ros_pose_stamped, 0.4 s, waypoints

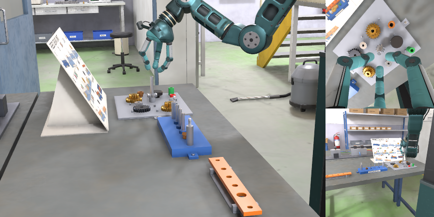R 435 -360 135, 16 -16 -97, -99 -1 -16, 28, tips 0 -22 152, 20 11 153, -19 11 152. Camera 1050 1047 429, -40 -87 -28, -91 42 -2
pose: {position: {x: 0.4350, y: -0.3601, z: 0.1350}, orientation: {x: -0.703, y: 0.702, z: -0.113, w: 0.000}}
gripper: {position: 0.0283}
thumb: {thumb_x: 0.0000, thumb_y: -0.0223, thumb_z: 0.1522}
index: {index_x: 0.0196, index_y: 0.0113, index_z: 0.1526}
middle: {middle_x: -0.0194, middle_y: 0.0112, middle_z: 0.1521}

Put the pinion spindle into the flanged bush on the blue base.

pose: {position: {x: 0.4428, y: -0.3679, z: 0.1001}, orientation: {x: -0.708, y: 0.707, z: 0.002, w: 0.000}}
gripper: {position: 0.0231}
thumb: {thumb_x: 0.0000, thumb_y: -0.0203, thumb_z: 0.1522}
index: {index_x: 0.0164, index_y: 0.0091, index_z: 0.1515}
middle: {middle_x: -0.0175, middle_y: 0.0097, middle_z: 0.1517}
